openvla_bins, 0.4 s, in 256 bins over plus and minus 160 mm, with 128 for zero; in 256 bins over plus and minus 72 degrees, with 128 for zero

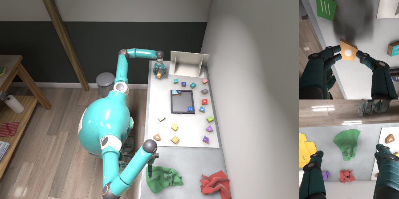R 6 373 1159, 2 60 80, 4 -80 60, 126, tips 0 -75 146, 12 74 147, -12 74 147. L 90 -235 1842, 3 60 80, 96 20 -18, 32, tips 0 25 145, 12 -26 146, -12 -24 146. Base. Camera 1412, -2 -60 -80

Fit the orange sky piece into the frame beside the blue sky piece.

128 128 128 128 128 128 255 128 128 128 128 128 128 128 128 128 170 178 73 129 158 168 35 128 128 128 128 128 128 128 128 128 128 128 128
